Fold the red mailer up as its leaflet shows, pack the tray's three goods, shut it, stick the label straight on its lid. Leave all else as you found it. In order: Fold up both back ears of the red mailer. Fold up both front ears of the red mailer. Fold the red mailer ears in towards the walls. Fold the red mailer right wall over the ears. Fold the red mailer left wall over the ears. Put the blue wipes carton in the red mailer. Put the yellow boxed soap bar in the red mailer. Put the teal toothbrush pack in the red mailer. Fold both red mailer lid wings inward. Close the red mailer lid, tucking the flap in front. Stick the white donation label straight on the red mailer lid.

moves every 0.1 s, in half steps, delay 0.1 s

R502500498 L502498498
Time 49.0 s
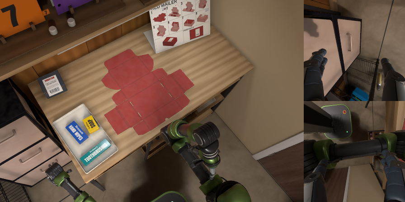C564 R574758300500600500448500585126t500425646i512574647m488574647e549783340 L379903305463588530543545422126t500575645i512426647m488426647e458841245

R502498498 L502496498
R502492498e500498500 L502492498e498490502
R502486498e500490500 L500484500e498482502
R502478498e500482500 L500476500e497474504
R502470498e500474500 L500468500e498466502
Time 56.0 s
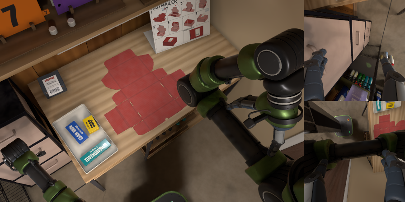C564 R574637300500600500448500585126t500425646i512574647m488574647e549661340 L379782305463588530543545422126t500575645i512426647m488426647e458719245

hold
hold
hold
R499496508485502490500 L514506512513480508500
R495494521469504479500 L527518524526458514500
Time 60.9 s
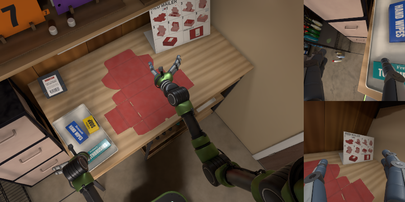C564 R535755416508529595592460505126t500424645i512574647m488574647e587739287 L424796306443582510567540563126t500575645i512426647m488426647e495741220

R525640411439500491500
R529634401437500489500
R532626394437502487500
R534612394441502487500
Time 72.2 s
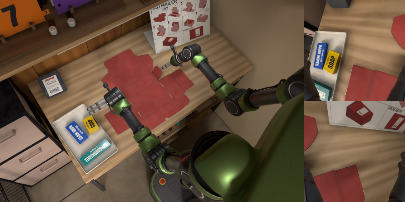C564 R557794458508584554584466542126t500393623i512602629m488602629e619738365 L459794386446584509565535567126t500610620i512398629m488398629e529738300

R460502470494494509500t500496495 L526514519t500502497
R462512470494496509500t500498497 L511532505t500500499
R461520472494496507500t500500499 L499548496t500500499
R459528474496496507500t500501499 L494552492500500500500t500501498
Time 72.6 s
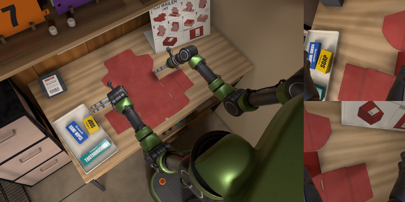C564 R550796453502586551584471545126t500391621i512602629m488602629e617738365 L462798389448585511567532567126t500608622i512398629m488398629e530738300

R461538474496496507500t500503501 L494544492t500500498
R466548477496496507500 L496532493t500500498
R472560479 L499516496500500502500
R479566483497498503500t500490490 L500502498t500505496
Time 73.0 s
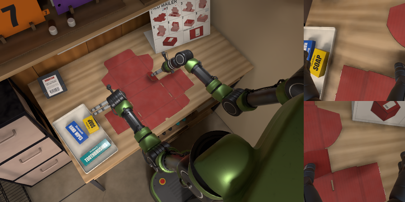C564 R543803449498587549584475547126t500404631i512602629m488602629e615738365 L461805388448585511567532567126t500597631i512398629m488398629e529738301

R488552489t500488489 L504476501t500508494
R495528495t500487488 L509454504502500499500t500509493
Rt500487487 L521446515503502497500t500506495
R503512497501498496500t500487488 L533452526506504493500t500504496
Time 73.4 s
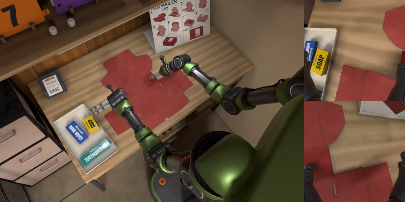C564 R542809448495588548585479548126t500397627i512602629m488602629e614737366 L463799389448585511567532567126t500604626i512398629m488398629e530738300

Rt500491490 L539478534506504493500
Rt500495493 L540506532506504491500
Rt500497495 L538530530504504493500t500502498
Rt500497495 L535546527504504493500
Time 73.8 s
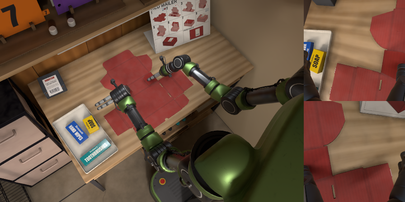C564 R541810448495588547585479549126t500395625i512602629m488602629e614737366 L470800395453587515570526566126t500604626i512398629m488398629e530738302

Rt500496494 L529560524
Rt500496493 L521568515503502497500t500502498
Rt500497494 L514552510
R503498497t500498495 L505524503t500501499
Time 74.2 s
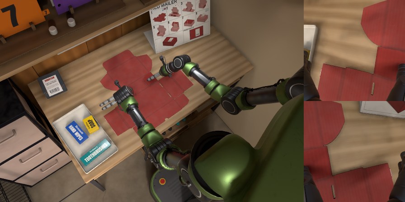C564 R541810448495588548585478548126t500392622i512602629m488602629e614737366 L473808398455587517571524566126t500605625i512398629m488398629e530737305

R506474499t500499496 L499486494
R513450505503502495500t500497493 L493458488t500500499
R527432517506502493500t500495492 L480434481494498507500
R538428522506504491500t500497493 L470426472494496509500t500500499
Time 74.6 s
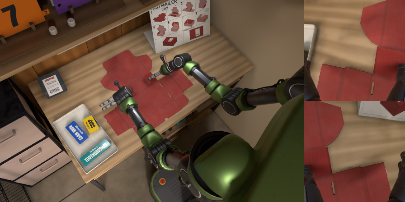C564 R543803449497587549585476548126t500397627i512602629m488602629e615738365 L472804397455587517571524566126t500601628i512398629m488398629e530737303

R548438524506504491500t500497495 L463436464494496509500
R547448526506506491500t500497497 L460450462494496509500t500504497
R545464525506504491500t500500499 L461466464494496507500t500504497
R546476521506506491500 L466476461494494509500
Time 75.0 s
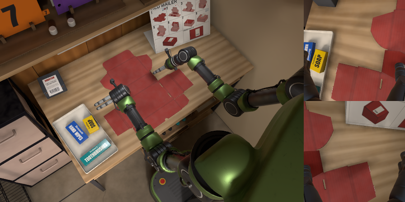C564 R551794454502586552584471545126t500395625i512602629m488602629e618738365 L465794391450586513568530567126t500602627i512398629m488398629e530738301

R566486497507506487500 L482486436491492512500
R591492471508508483500t500499500 L503490404487492513500
R609500442504508482500t500499499 L525500379486492509500
R611508424499506485500 L537508371487496503500
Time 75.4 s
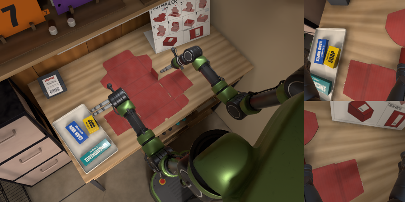C564 R564793451511583555583462540126t500396627i512602629m488602629e624741357 L464793377445583505563538567126t500603627i512398629m488398629e535741292

R608516417495502488500 L545516371488498497500
R605520416490500489500 L548520376487500495500
R602522418490500491500 L550522378487498493500
R601522415488502491500 L550524378487498493500
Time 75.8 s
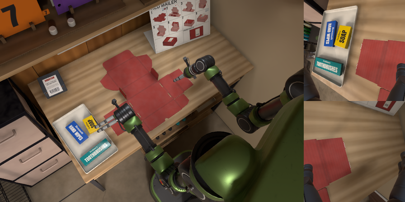C564 R583796437517584551581459542126t500398628i512602629m488602629e635743343 L472796355446584499564541565126t500603627i512398629m488398629e545743278

R603522414488502491500 L550522376488498491500
R598520419490500491500 L549520382488500491500
R570514441493500494500 L535514416
L519508455
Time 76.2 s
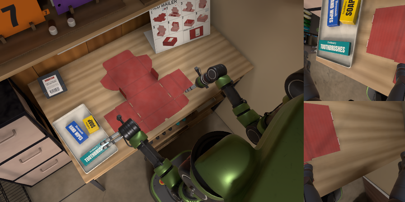C564 R599799423521587546579458544126t500399628i512602629m488602629e642742330 L480799336451587494566542563126t500603627i512398629m488398629e556743267

hold
R500502500 L500500500
hold
hold
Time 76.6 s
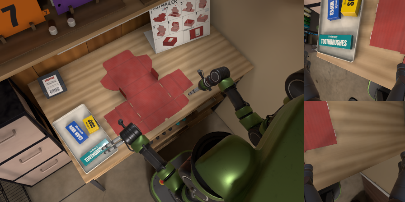C564 R600800422521587545579458544126t500399628i512602629m488602629e643742329 L480800334451587493566542562126t500603627i512398629m488398629e557742266

hold
hold
R503500497 L503498497
hold
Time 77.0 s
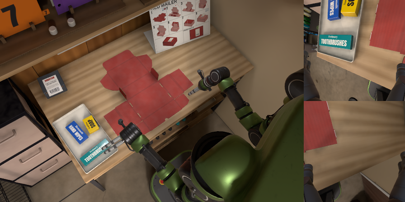C564 R600800422521587545579458544126t500399628i512602629m488602629e643742329 L480800334451587493566542562126t500603627i512398629m488398629e557742266

R502500499
hold
R502498499
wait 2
R498512500 L501512494500498500500
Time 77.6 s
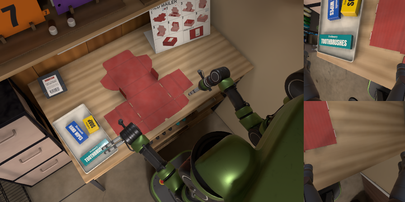C564 R601800422521587545579458544126t500399628i512602629m488602629e643742328 L480800334451587493566542562126t500603627i512398629m488398629e557742266

R496524501500498500500 L502526492
R494534501 L505536489
R494534501500496500500 L506534491500498500500
R491524496 L509524496
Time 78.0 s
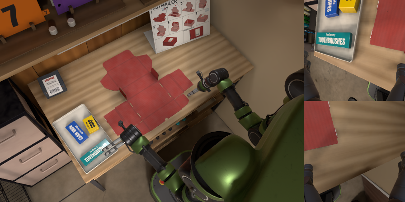C564 R600805422521587545579458545126t500399628i512602629m488602629e643742329 L481805333451587492565542563126t500603627i512398629m488398629e558742265

R487512493 L514512503
R484504488t500498499 L517504508
R487502487 L516500510
R488496489t500496497 L513494507
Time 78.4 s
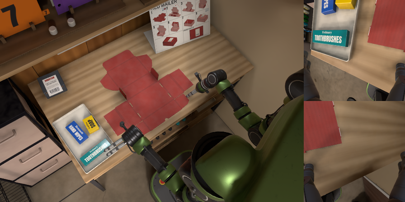C564 R597806421520587545579458546126t500402631i512602629m488602629e643742330 L483806334451587493565542564126t500599630i512398629m488398629e558742265

R492488492t500494494 L509486504t500505496
R493478494t500491492 L505476503t500507494
R493466494t500490490 L507466504500500500500t500509493
R490458489500500502500t500488489 L513458507502500499500t500510491
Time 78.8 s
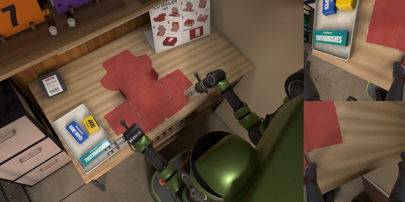C564 R596803421521587546578457545126t500403632i512602629m488602629e643742329 L483803335451587492564543563126t500597632i512398629m488398629e558742264

R485454484497498503500t500488488 L520456511503500497500t500511490
R478456478495498505500t500487487 L525456516503502495500t500512488
R471462475494498507500t500485485 L529462524506502493500t500514486
R464472471494498509500t500483484 L536470529506504491500t500516484
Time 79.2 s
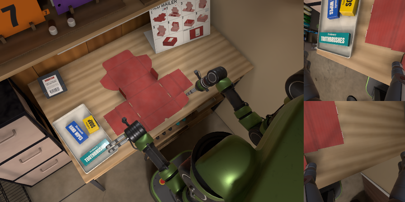C564 R593795418518588544579460547126t500397627i512602629m488602629e644742330 L487795337453588494566540564126t500602628i512398629m488398629e557742264

R457482467492496508500t500483483 L542480533506504491500t500516484
R456488469494496509500 L541488535506504491500t500507492
R457496467494496509500t500497496 L540498530506502491500
R460504468494498509500t500499497 L528518519t500504495
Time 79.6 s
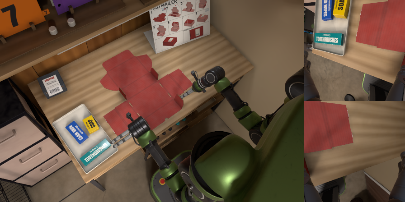C564 R586793413514590542580465549126t500390619i512602629m488602629e644742330 L493793343456590497568535564126t500610619i512398629m488398629e556742263

R462512470494498507500t500500499 L511534505t500500499
R463520473494498507500t500500498 L499548496500500500500t500499500
R461530472494498509500t500496494 L494552492500500502500t500498500
R463540473494496509500t500499495 L494544492t500498500
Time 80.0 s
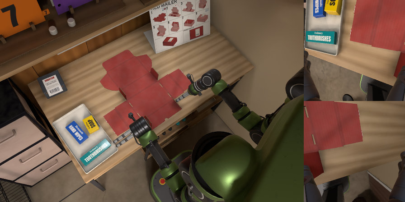C564 R579797408510592539581470551126t500397627i512602629m488602629e645742331 L494800343457590497569534564126t500604626i512398629m488398629e556742263

R465548473494498507500 L495532495t500502496
R473560477497498505500t500490489 Lt500507493
R479566483497498503500t500484485 L500502498t500507495
R488552489t500482483 L504478501t500507495
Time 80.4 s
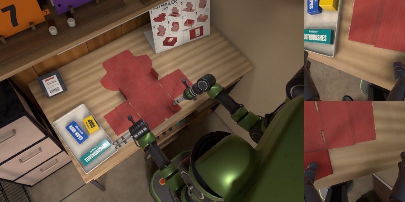C564 R574806405506593536581474553126t500402630i512602629m488602629e645743332 L493805343457590498569535564126t500598630i512398629m488398629e556742263

R495530495t500486485 L509456504
R499510496500500502500t500492489 L521446515503502497500t500502498
R504510499t500491488 L533452526506502493500
Rt500494491 L540478532506504491500t500502498
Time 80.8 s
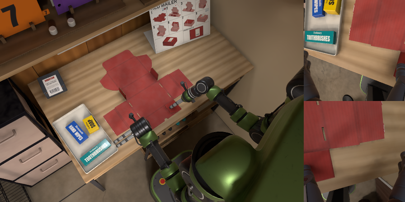C564 R573809404503594535581477554126t500394624i512602629m488602629e644743332 L496797345458591499569533564126t500601628i512398629m488398629e556742263

Rt500497493 L540506532506502491500
Rt500497493 L538532530506502491500t500504497
Rt500495492 L533546526506502493500
Rt500495491 L527562523503502495500
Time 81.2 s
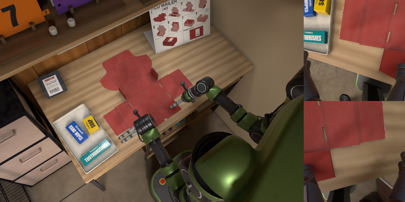C564 R573809404503594534581478554126t500395625i512602629m488602629e644743332 L503800350462593503572527564126t500604626i512398629m488398629e555742263

Rt500496493 L522568518503502497500t500501499
Rt500499495 L514552510
Rt500499496 Lt500499500
Rt500498495
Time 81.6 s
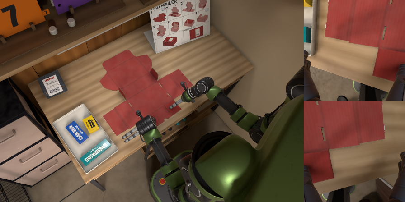C564 R573810404504594535581477554126t500392622i512602629m488602629e644743332 L505809353464593505573524564126t500605625i512398629m488398629e554742264

Rt500499496 Lt500498501
Rt500498494
Rt500495492
R502488499503500495500t500510506i500490506m500490506 L499492496t500491506i500510506m500510506
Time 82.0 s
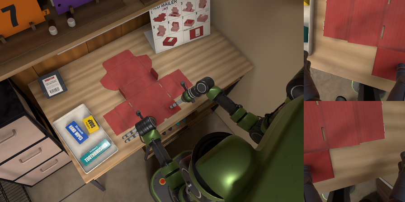C564 R572809404502594534582478554126t500400629i512602629m488602629e644743332 L506809353466594506573523564126t500603627i512398629m488398629e554742264

R506464499t500513509i500487509m500487509 L499464496t500487509i500513508m500513508
R512440503507500489500t500512509i500487508m500487508 L492440492494500507500t500487509i500513508m500513508
R520424511507502489500t500512509i500489507m500489507 L483424484494498509500t500488509i500512508m500512508
R531428516509502490500t500511507i500490506m500490506 L477428474492498508500t500488508i500513508m500513508
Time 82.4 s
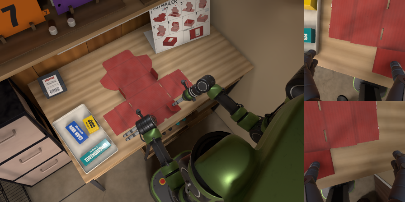C564 R575800405507593537581473553126t500416640i512587638m488587638e645743332 L504799352463593503572527564126t500588638i512414639m488414639e554742263

R537438519508504492500t500512507i500488508m500488508 L473440469491496510500t500488508i500512508m500512508
R537454519506504491500t500512504i500489507m500489507 L472454471492496508500t500487506i500511506m500511506
R532468520506504491500t500510503i500489505m500489505 L474468473494496509500t500488504i500510504m500510504
R510472527505502497500t500511501i500487503m500487503 L470470495497498503500t500489502i500511502m500511502
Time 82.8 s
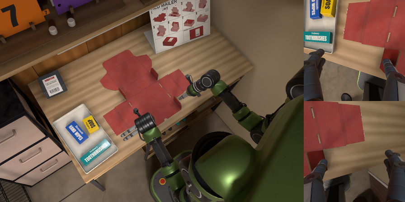C564 R580792408512591540580468550126t500428645i512576645m488576645e645742331 L500792347459591499570532564126t500574645i512425646m488425645e555742263

R477466538504498507500t500512500i500489501m500488501 L463466526503502497500t500487500i500511501m500511501
R436470542507496520500t500511500i500488500m500488500 L457466566507504489500t500488500i500513500m500513500
R403486536518494529500t500511500i500489500m500489500 L459480595506504483500t500489500i500512500m500512500
R383506523527494533500t500511500i500488500m500489500 L465494613507504481500t500488500i500512500m500512500
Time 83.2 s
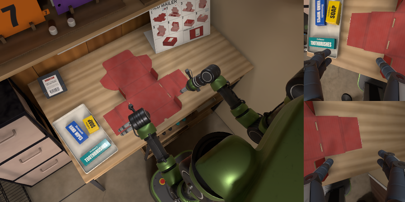C564 R572788415503590544582472550102t500441646i512561647m488561647e641743335 L493787356463593502572527564102t500560646i512440647m488440646e549743273

R374516513530494536500t500511500i500488500m500488500 L469502620507504479500t500488500i500512500m500512500
R372524502529496534500t500511500i500488500m500488500 L471504621507504479500t500488500i500512500m500512500
R372530494524496528500t500511500i500488500m500488500 L473504621507504479500t500488500i500512500m500512500
R372536486520496521500t500511500i500488500m500488500 L471504621507504479500t500488500i500512500m500512500
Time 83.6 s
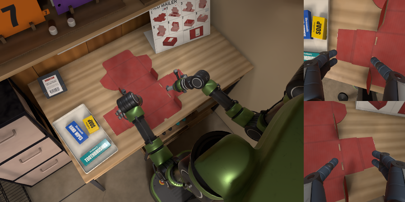C564 R550791417486580558585480548075t500455646i512547647m488547647e639743338 L488788377475597505576516563074t500546646i512454646m488454646e537741291

R371540481516496518500t500500499i500499500m500499500 L471506621507504479500t500497500i500503500m500503500
R372542477515496516500t500508499i500494500m500494500 L471506621507504479500t500487498i500510499m500510499
R374542478513496515500t500503500i500497500m500497500 L471506621507504481500t500499500i500501500m500501500
R396534479511498513500i500495500m500495500 L476502599506504485500t500488498i500509499m500509499
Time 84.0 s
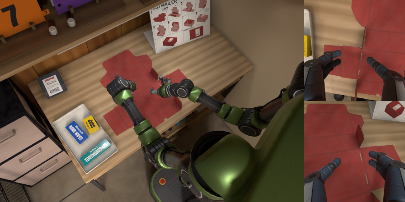C564 R527798415478573565586483548061t500462645i512540647m488540647e629743345 L483790398487599509579505562054t500535645i512463646m488463646e525733310

R438520485t500503500 L488500559t500502501i500501501m500501501
R476508490t500513498i500491499m500491499 L497498522503502495500
Rt500501500i500498500m500498500 Lt500505501
Rt500497500 Li500499500m500499500
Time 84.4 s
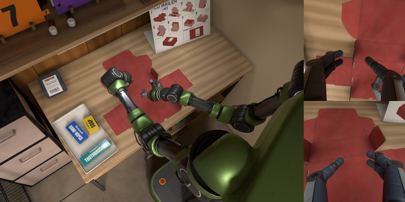C564 R519801413476570567587485547049t500468645i512534646m488534646e625742346 L481790406492599511580500561055t500536646i512464647m488464647e520729317

hold
R500500500
hold
R500500502 L500500500
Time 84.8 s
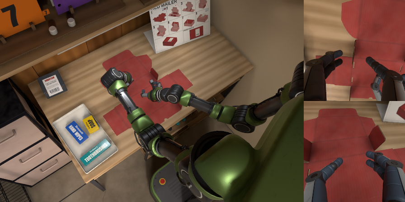C564 R519801413476570567587485548056t500463645i512536647m488536647e624742347 L481790406492599511580500561056t500537646i512464647m488464647e520729317

R500500502 L500500502
R500500502
hold
hold
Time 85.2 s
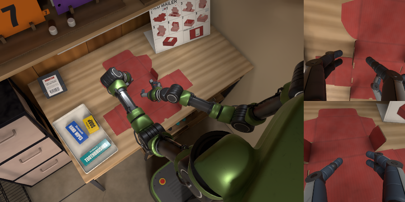C564 R519801413476570567587485548056t500463645i512536647m488536647e624742347 L481790406492599511580500561056t500537646i512464647m488464647e520728317

hold
R500506498 L500514498t500495500i500505500m500505500
R499514498 L500530498
R499520498 L500544500t500495500i500505500m500505500
R498522500 L500546500t500495500i500505500m500505500
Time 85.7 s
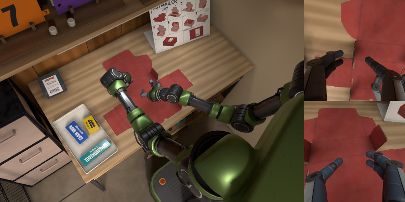C564 R519803413476570567587485548056t500463645i512536647m488536647e623742347 L481794406492599511580500560049t500533646i512467647m488467647e519728318

R498522500 L498546500t500495500i500505500m500505500
R500522498 L498546500t500495500i500505500m500505500
R500522498 L498546500500502502500t500495500i500505500m500505500
R500520498500502500500 L498544500t500495500i500505500m500505500
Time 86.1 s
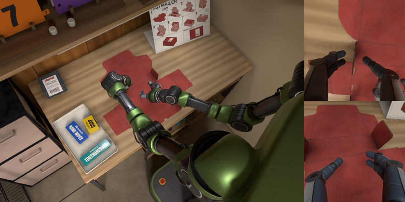C564 R518807413476570567587485548056t500463645i512536647m488536647e622742348 L480803406492599511580500560037t500527646i512473647m488473647e518726320

R500524498 L500530498t500495500i500505500m500505500
R500526500 Lt500495500i500505500m500505500
R500528498 Lt500495500i500505500m500505500
R502530499 Lt500495500i500505500m500505500
